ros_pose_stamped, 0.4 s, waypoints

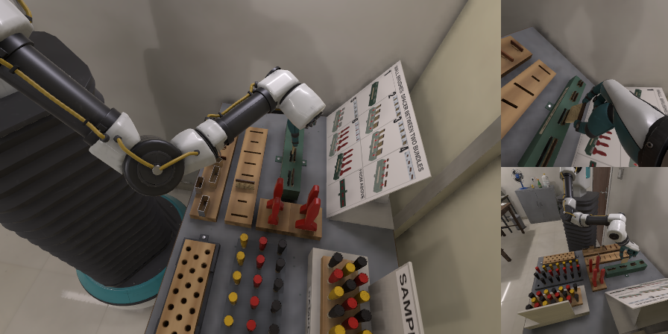R 495 -438 124, 8 -11 -99, 82 58 0, 25, tips 15 20 124, 16 74 125, 7 45 62, -10 42 56, -22 42 51. Base. Camera 14 -706 704, 43 39 -81, 70 -71 3
pose: {position: {x: 0.4946, y: -0.4378, z: 0.1238}, orientation: {x: 0.458, y: 0.887, z: -0.029, w: 0.059}}
gripper: {position: 0.0248}
thumb: {thumb_x: 0.0154, thumb_y: 0.0196, thumb_z: 0.1242}
index: {index_x: 0.0158, index_y: 0.0735, index_z: 0.1255}
middle: {middle_x: 0.0065, middle_y: 0.0452, middle_z: 0.0623}
ring: {ring_x: -0.0104, ring_y: 0.0423, ring_z: 0.0559}
little: {little_x: -0.0220, little_y: 0.0417, little_z: 0.0508}
base: {forward: 0.0000, left: 0.0000, turn_left: 0.000}

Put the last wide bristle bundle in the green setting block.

pose: {position: {x: 0.4938, y: -0.4373, z: 0.0967}, orientation: {x: 0.461, y: 0.884, z: -0.033, w: 0.067}}
gripper: {position: 0.0092}
thumb: {thumb_x: 0.0171, thumb_y: 0.0423, thumb_z: 0.1183}
index: {index_x: 0.0183, index_y: 0.0517, index_z: 0.1195}
middle: {middle_x: 0.0066, middle_y: 0.0444, middle_z: 0.0628}
ring: {ring_x: -0.0106, ring_y: 0.0425, ring_z: 0.0558}
little: {little_x: -0.0216, little_y: 0.0417, little_z: 0.0506}
